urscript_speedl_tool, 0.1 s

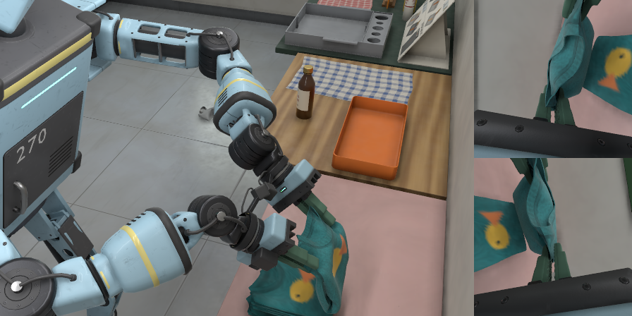R 132 705 625, 83 55 -2, 54 -82 -22, 6. L 178 704 735, 71 58 -40, -53 81 23, 7. Base. Camera 1703, 0 60 80, 100 0 0

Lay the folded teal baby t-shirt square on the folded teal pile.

speedl(in_tool([-0.007, -0.068, 0.029, -0.23, 0.01, -0.06]), a=5) # right
rq_move(255) # right
speedl(in_tool([-0.002, 0.073, 0.030, 0.24, 0.01, 0.01]), a=5) # left
rq_move(254) # left
set_base([0.000, 0.000, 0.00])
